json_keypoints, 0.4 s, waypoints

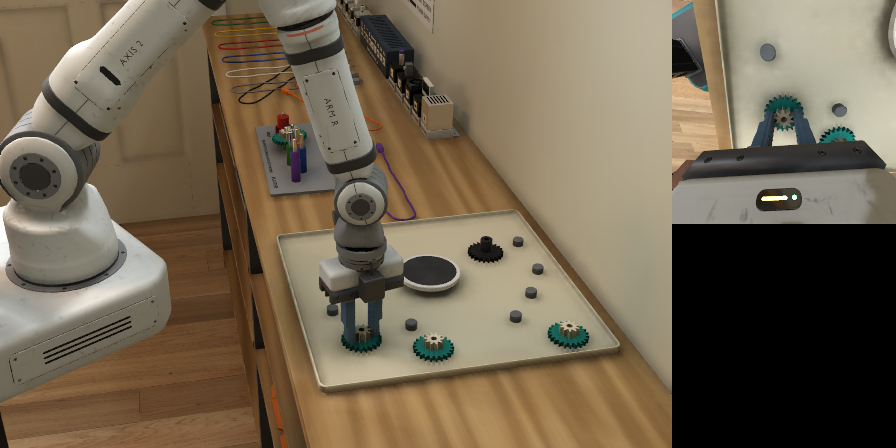R 370 -275 25, 1 0 -100, 96 -28 1, 27. Base. Camera -367 -1116 837, 55 67 -49, 77 -64 -1
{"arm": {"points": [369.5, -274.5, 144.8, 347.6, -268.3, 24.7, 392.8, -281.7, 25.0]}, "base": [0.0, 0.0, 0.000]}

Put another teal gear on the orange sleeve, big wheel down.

{"arm": {"points": [380.2, -255.1, 176.3, 363.2, -250.4, 56.1, 399.0, -261.0, 56.5]}}
